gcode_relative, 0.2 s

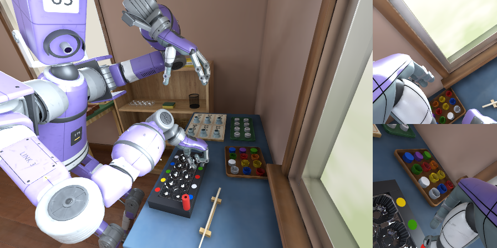R 511 38 75, 10 -10 -99, 89 46 4, 5, tips 15 32 124, 16 60 125, 6 43 74, -10 40 66. L 483 46 380, 0 0 -100, -100 0 0, 96, tips 15 12 123, 21 -106 124, 4 -106 125, -13 -107 122. Base. Camera 620 -419 492, -26 85 -46, 96 25 -8

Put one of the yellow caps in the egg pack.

T1 G91 G1 X35.2 Y20.1 Z-1.5 A4.4 B1.6 C-6.1 S0.0
T1 M100 (thumb) 0.6 1.1 -0.5
T1 M100 (index) 0.5 -2.6 -0.7
T1 M100 (ring) 0.1 -0.9 -0.7
